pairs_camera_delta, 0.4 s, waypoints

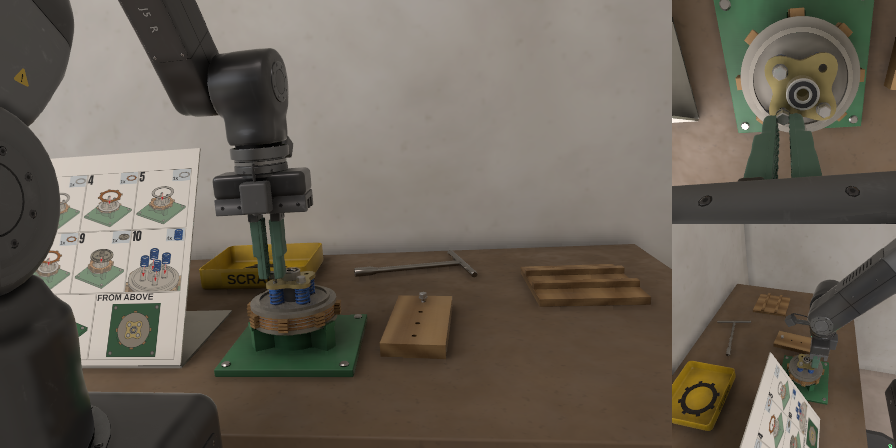R -80 55 683, 8 97 21, 99 -5 -14, 8. Base. Camera 1128, -8 -97 -21

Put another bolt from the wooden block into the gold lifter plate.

position x=+0 y=+4 z=+1 rotation rx=+0.0 ry=-0.5 rz=-0.1 grip=-8 | base forward=+0 left=+0 turn_left=+0.0
